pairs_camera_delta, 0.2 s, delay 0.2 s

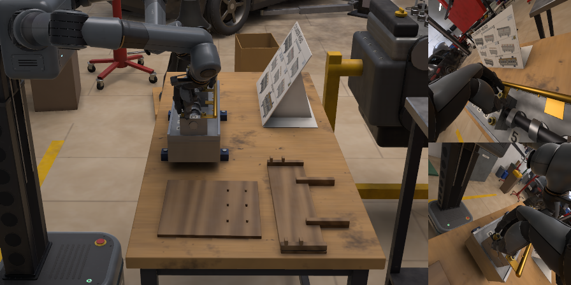R -86 -89 1695, -3 86 51, -42 -47 78, 20, tips 17 29 124, 25 65 124, 6 65 124, -13 40 67. L -29 -185 1879, 4 87 50, -65 40 -65, 20, tips 17 -29 123, 25 -65 125, 6 -65 124, -13 -40 66. Base. Camera 865, 0 -89 -45

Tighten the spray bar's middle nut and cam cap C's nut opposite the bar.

R: position x=-2 y=+0 z=-1 rotation rx=-0.4 ry=+0.1 rz=-0.1 grip=+1 thumb thumb_x=+0 thumb_y=+1 thumb_z=+0 index index_x=+0 index_y=+0 index_z=+0 middle middle_x=+0 middle_y=+0 middle_z=+0 ring ring_x=+0 ring_y=+0 ring_z=+0 | L: position x=-1 y=-1 z=+0 rotation rx=+0.3 ry=+0.1 rz=+0.1 grip=-1 thumb thumb_x=+0 thumb_y=+0 thumb_z=+0 index index_x=+0 index_y=-1 index_z=+0 middle middle_x=+0 middle_y=+0 middle_z=+0 ring ring_x=+0 ring_y=+0 ring_z=+0 | base forward=+0 left=+0 turn_left=+0.0
